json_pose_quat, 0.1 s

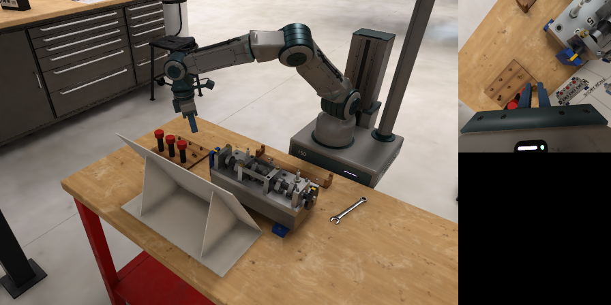R 497 -325 178, -13 10 -99, 63 78 0, 12. Base. Camera 1190 402 783, -63 -52 -58, -64 77 0
{"arm": {"position": [0.497, -0.325, 0.178], "rotation": [0.081, -0.330, -0.940, -0.027], "gripper": 0.012}, "base": [0.000, 0.000, 0.000]}

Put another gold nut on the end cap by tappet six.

{"arm": {"position": [0.502, -0.307, 0.183], "rotation": [0.084, -0.175, -0.981, -0.014], "gripper": 0.000}}
